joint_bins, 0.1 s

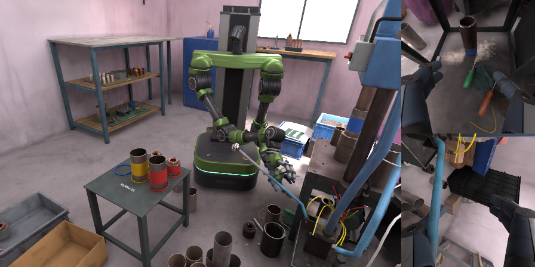R joints -44 43 75 -28 -94 8, 709 219 497, 91 24 -32, 20 43 88, 80, tips 0 -50 146, 12 47 147, -12 48 147. L joints 3 -24 118 -28 -50 145, 398 382 224, 11 76 -64, 93 -30 -20, 94, tips 0 56 146, 12 -56 147, -12 -55 147. Torso joints 10. Base. Camera 1541 -83 1119, -89 -7 -45, -10 99 4

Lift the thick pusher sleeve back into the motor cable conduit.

127 133 122 128 129 129 161 128 128 128 128 128 128 128 128 128 141 135 118 131 135 125 159 128 116 128 128 138 128 128 137 128 128 128 128 128
